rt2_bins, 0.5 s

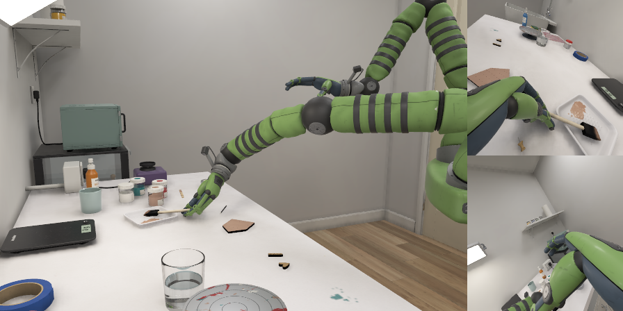R 586 -86 378, 52 80 -30, 84 -41 36, 118, tips 15 -28 141, 23 110 144, 6 110 144. L 861 263 18, 62 37 -69, 63 -76 15, 0, tips 17 -33 146, 16 -53 143, 6 -34 78. Camera 258 1266 400, 40 -90 -17, -92 -40 -1

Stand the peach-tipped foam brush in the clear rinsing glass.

0 128 128 128 128 128 128 0 128 128 128 128 128 128 128 128 128 128 128 128 128 128 128 231 127 133 127 128 125 128 128 128 131
